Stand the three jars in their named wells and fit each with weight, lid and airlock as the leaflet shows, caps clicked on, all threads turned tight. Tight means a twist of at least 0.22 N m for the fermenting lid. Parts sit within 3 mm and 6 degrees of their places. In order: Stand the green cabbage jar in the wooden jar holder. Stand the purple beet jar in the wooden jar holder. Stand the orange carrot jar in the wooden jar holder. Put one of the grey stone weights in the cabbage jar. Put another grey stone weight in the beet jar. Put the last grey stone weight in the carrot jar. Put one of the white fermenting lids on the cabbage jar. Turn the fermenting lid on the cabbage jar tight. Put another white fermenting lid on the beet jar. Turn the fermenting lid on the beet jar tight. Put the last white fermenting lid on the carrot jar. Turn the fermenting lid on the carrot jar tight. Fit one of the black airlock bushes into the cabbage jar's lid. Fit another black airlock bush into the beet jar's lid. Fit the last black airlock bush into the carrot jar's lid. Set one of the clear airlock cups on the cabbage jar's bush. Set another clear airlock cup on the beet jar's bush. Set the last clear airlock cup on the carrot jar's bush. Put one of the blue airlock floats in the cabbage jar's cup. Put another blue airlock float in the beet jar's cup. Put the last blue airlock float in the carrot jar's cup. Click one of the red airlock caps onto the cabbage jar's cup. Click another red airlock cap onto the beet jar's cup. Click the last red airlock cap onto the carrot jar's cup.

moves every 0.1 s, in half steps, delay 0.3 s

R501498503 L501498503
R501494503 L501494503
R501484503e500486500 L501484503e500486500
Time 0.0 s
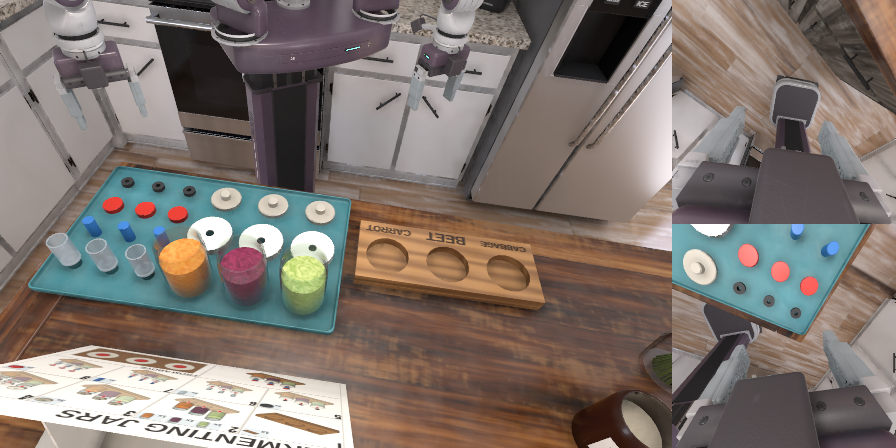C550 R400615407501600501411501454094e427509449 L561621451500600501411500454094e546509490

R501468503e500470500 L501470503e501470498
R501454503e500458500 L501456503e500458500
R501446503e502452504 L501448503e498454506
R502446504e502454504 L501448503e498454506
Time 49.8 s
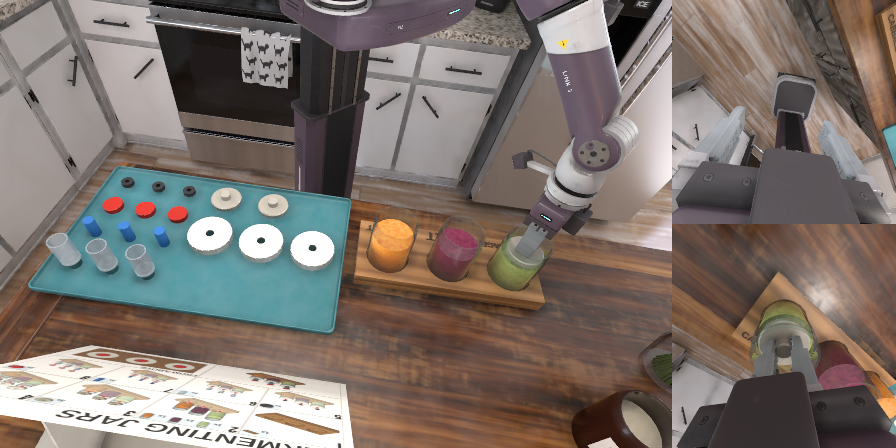C550 R593633355500600499428500431021e556531395 L620588444500600501423500437094e596477480

R499490502
R499480502
R496468502
R492456505500502500517
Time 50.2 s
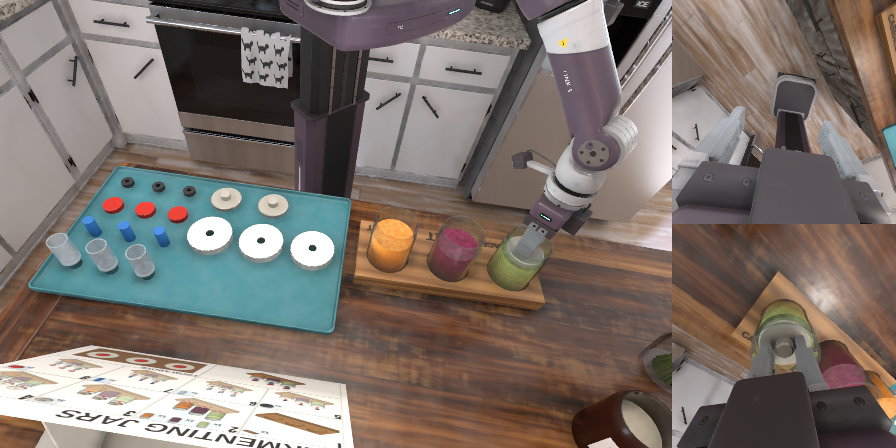C550 R593633355500600500428500431029e556531395 L620588444500600501423500437094e596477480

R481456507500506500500
R468464513500510500500
R447476518500514500500
R433484523502518501500
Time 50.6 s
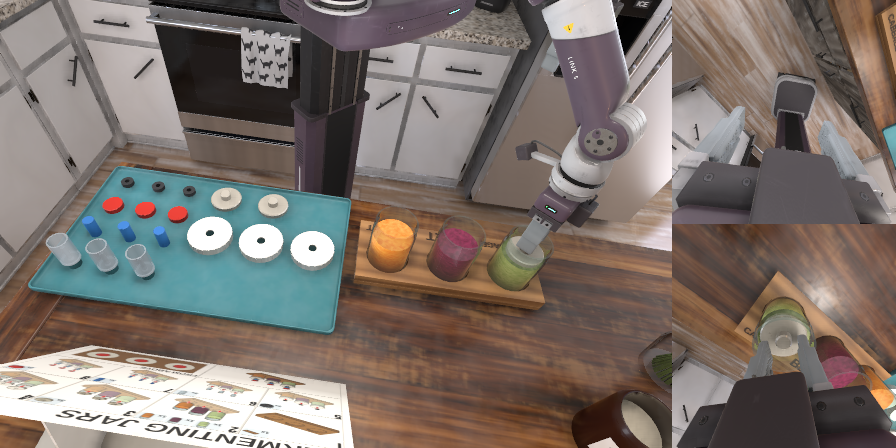C550 R592627356500600499427500431046e555526396 L620588444499600501423500437094e596477480

R414490530502524501500
R398494536502530501500
R387496538500534500500
R383498541500536500500
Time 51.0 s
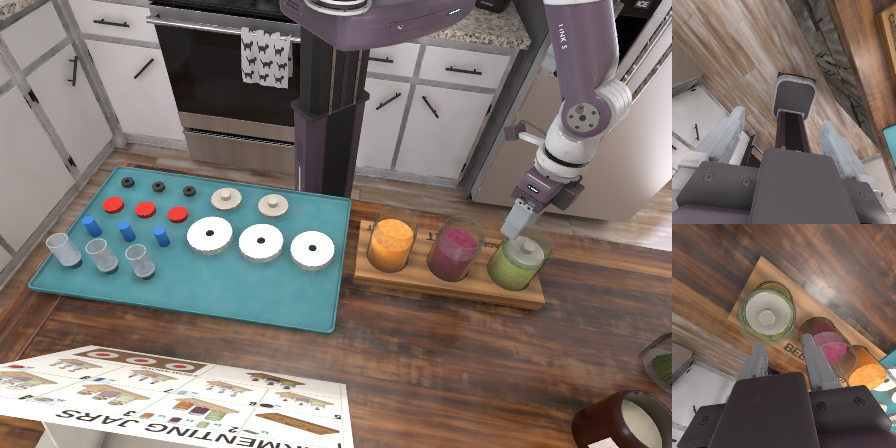C550 R583622359500600499421500439046e550515397 L620588444499600501423500437094e596477480

R380498541502536501500
R380498541502536501500
R380498541502536501500
R380500541501534503500
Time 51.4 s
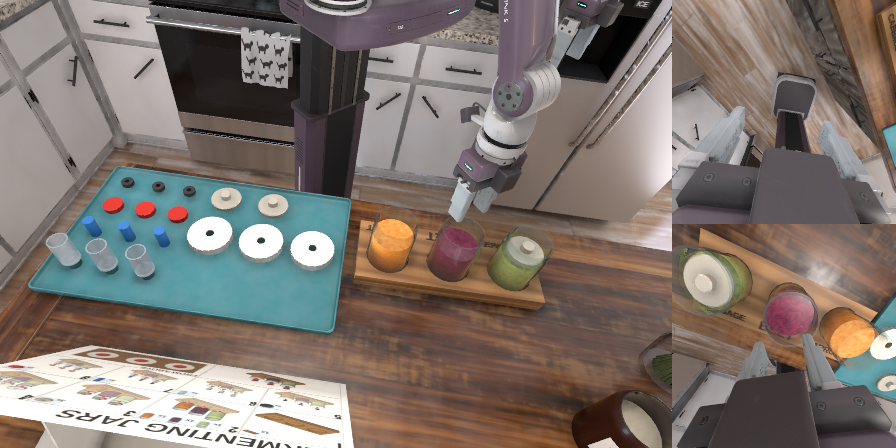C550 R561621366501600499409500459046e540504397 L620588444499600501423500437094e596477480

R380504541501534503500
R380508541502536501500
R380520541502536501500
R380532541502536501500
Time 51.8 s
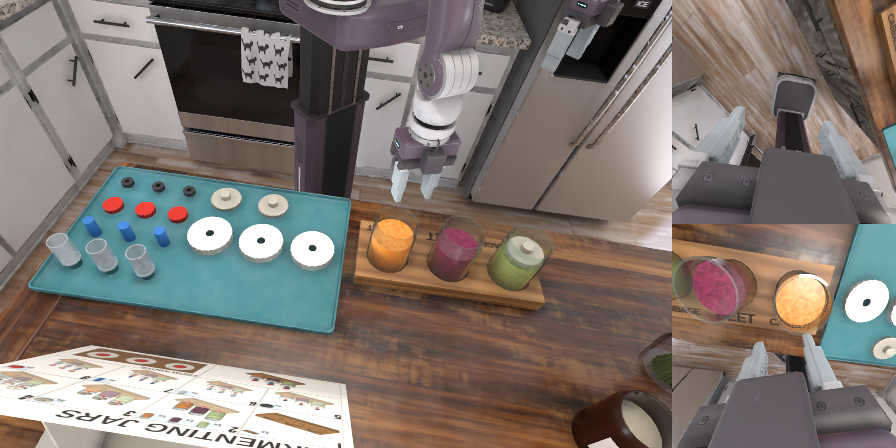C550 R539621374501600499402501480046e526498397 L620588444499600501423500437094e596477480

R378542540501536503500
R378546540500536500500
R383546541500534500500
R391546539499532502500
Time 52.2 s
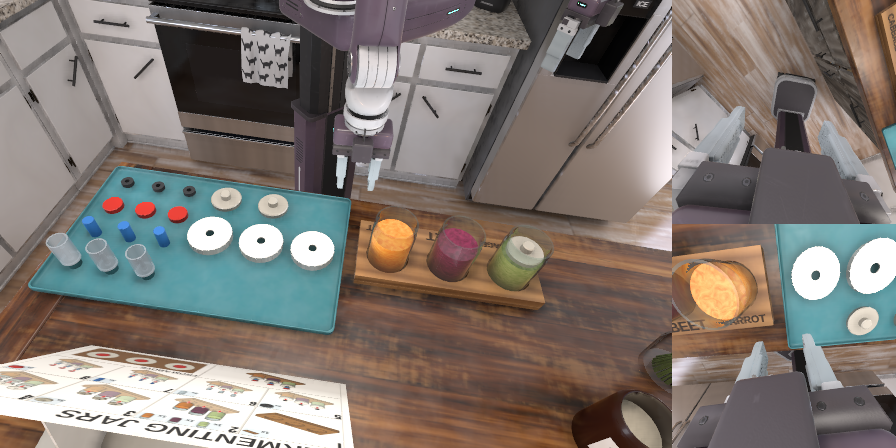C550 R512625383500600500400500509046e510499394 L620588444499600501423500437094e596477480

R406546534498528503500
R424546529501522503500
R441546521501518503500
R457544515501512503500
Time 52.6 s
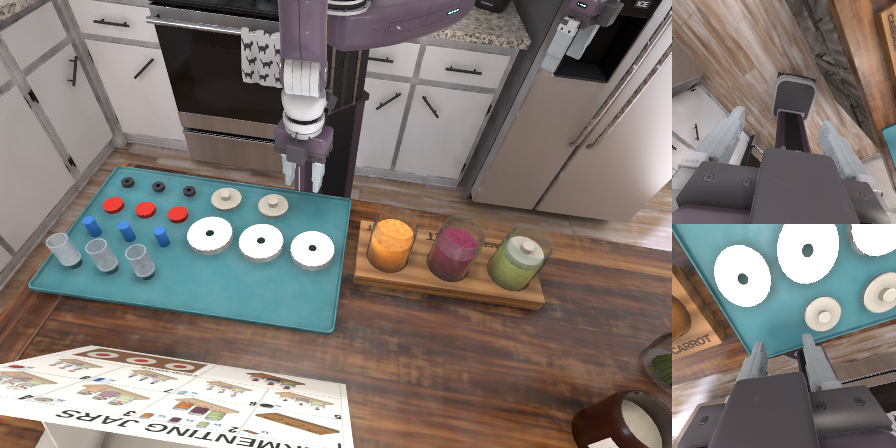C550 R488635391501600500405501533046e488508392 L620588443499600501423500437094e596477480

R475534510499508502500
R490522505
R499510502
hold
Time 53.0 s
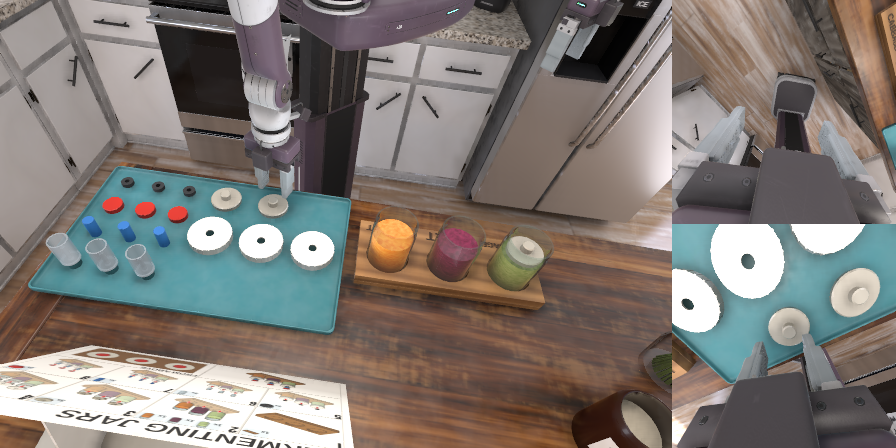C550 R476644395501600500410501544046e473517393 L619588444500600501423500437094e596477480

hold
hold
hold
hold
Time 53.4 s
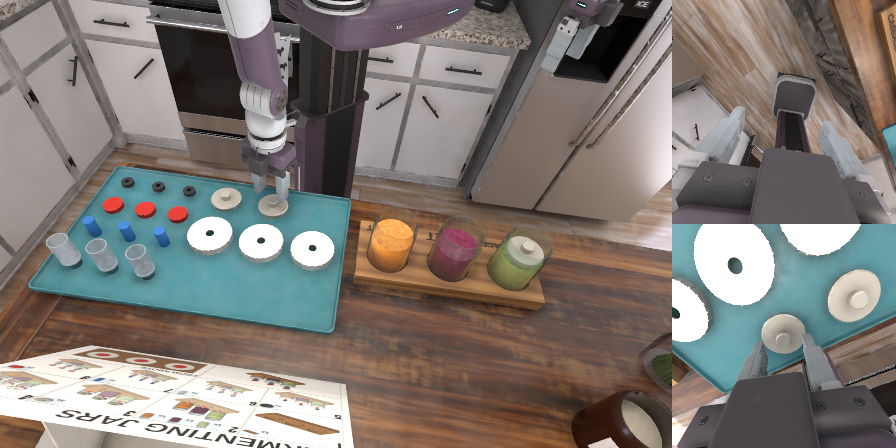C550 R474648396501600500411501546046e472521393 L620588443500600501423500437094e596477480

hold
R502498504
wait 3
R501514503
R501528503
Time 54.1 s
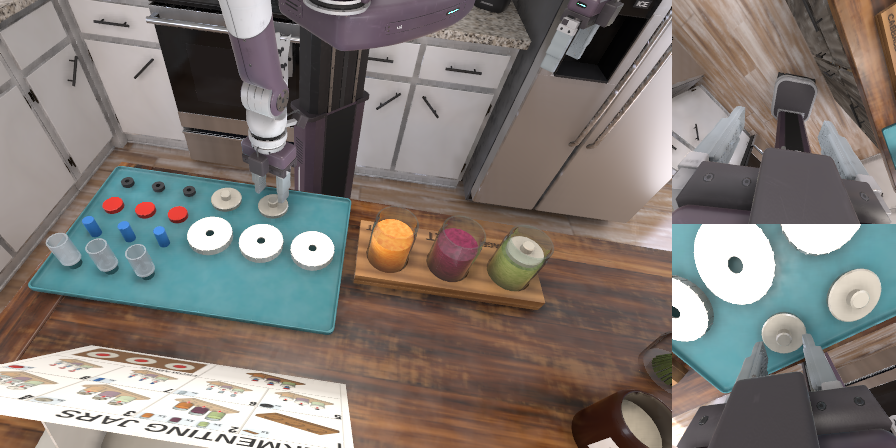C550 R474648396500600500411500546046e472521393 L620588443500600501423500437094e596477480

R501534503
R502530501
R502518501499500502500
hold
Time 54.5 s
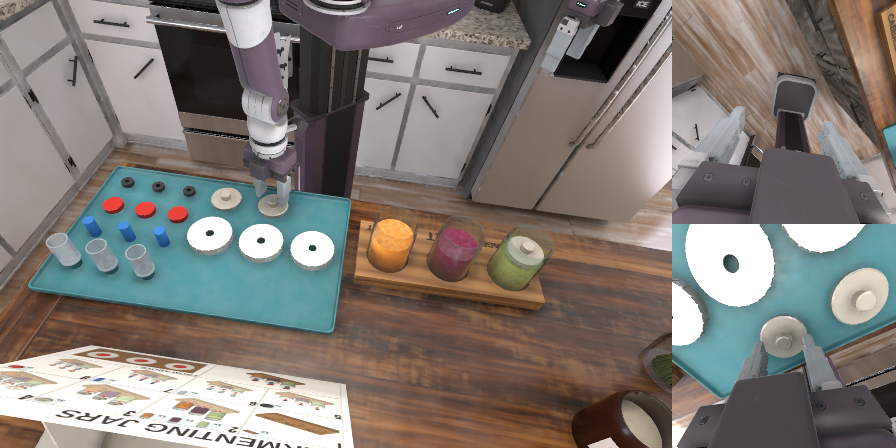C550 R474652396501600500411500546046e472524392 L620588443500600501423500437094e596477480

hold
hold
hold
R499498502500500500466
